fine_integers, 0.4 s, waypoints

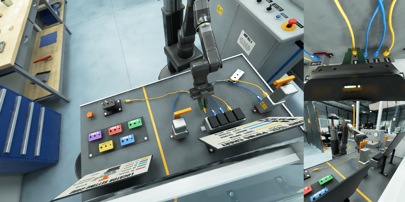R 652 -238 51, 52 -8 -85, 16 99 0, 17. Base. Camera 875 -513 789, -47 4 -88, 40 90 -17
65195,-23824,5117,2085,25741,-534,1700,0,0,0

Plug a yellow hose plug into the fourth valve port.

65617,-23873,4676,2049,25731,-545,0,-10,8,-2
